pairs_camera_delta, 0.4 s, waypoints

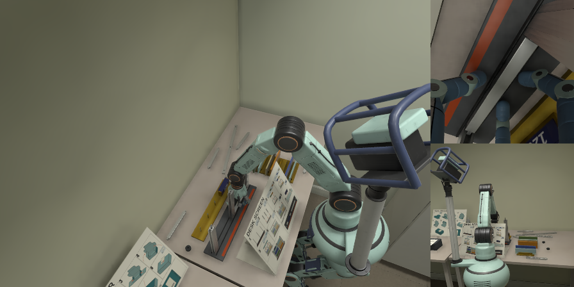R 117 303 1417, 8 69 72, -89 -27 36, 42, tips 0 -30 146, 26 16 146, -23 15 146. Base. Camera 1266, -8 -69 -72

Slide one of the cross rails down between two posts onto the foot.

position x=-1 y=-9 z=-9 rotation rx=-0.1 ry=+0.0 rz=-0.1 grip=-2 thumb thumb_x=+0 thumb_y=+2 thumb_z=+1 index index_x=-1 index_y=-1 index_z=+1 middle middle_x=-1 middle_y=-1 middle_z=+2 | base forward=+0 left=+0 turn_left=+0.0
